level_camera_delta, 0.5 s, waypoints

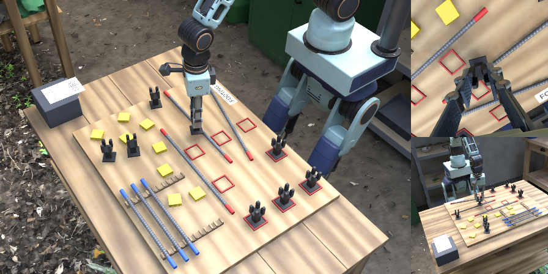R -24 944 948, -1 100 0, -17 0 98, 27. Base. Camera 1893, 0 73 68, 100 0 0

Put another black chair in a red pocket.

R610497532500462499473 B500500500
